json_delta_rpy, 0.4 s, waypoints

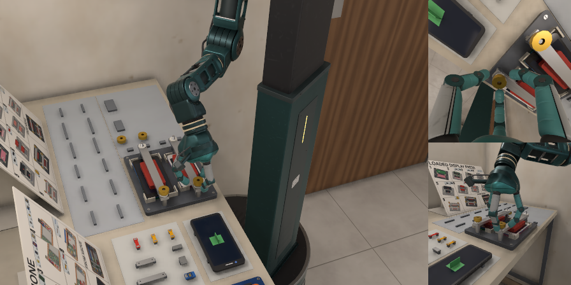R -59 373 69, -1 -1 -100, 92 -38 0, 43, tips 0 -30 152, 26 15 152, -26 15 152. Base. Camera -661 1200 1030, 43 -64 -63, -82 -58 3

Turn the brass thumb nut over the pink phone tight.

{"arm": {"position": {"x": 13.3, "y": -6.7, "z": 0.3}, "rotation": {"roll": 0.1, "pitch": -0.1, "yaw": -0.1}, "grip": 0.30, "thumb": {"thumb_x": 0.0, "thumb_y": 0.3, "thumb_z": -0.3}, "index": {"index_x": 0.5, "index_y": -0.1, "index_z": 0.3}, "middle": {"middle_x": -0.1, "middle_y": 0.6, "middle_z": 0.8}}}
